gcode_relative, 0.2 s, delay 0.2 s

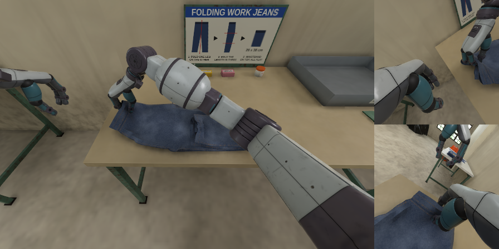R 716 270 867, 1 -1 -100, 1 100 -1, 1, tips 23 50 152, 31 71 155, 5 70 154. L 632 477 965, 0 0 -100, -100 1 0, 36, tips 21 -30 153, 30 -86 155, 6 -86 154. Base. Head 0 49. Camera 236 0 1310, 66 0 -75, 0 -100 0

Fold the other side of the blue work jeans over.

T1 G91 G1 X-1.6 Y-13.8 Z24.3 A0.0 B0.0 C0.0 S0.0
T2 G91 G1 X0.0 Y0.0 Z0.0 A0.0 B0.0 C0.0 S36.2
